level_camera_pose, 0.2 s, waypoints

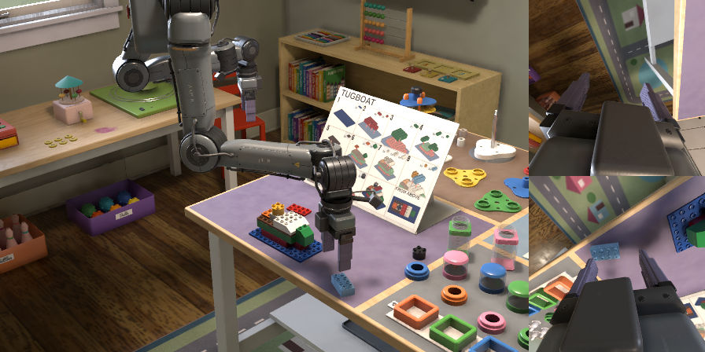R 132 878 1387, 0 100 1, -34 -1 94, 76. L -79 813 2152, 0 100 0, 17 0 -99, 94. Base. Camera 952, -2 44 90, 100 3 0
R533719597500600501466499594076 L480703788500600500517500401094 B500500500

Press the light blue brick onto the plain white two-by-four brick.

R536724591500600500471500596076
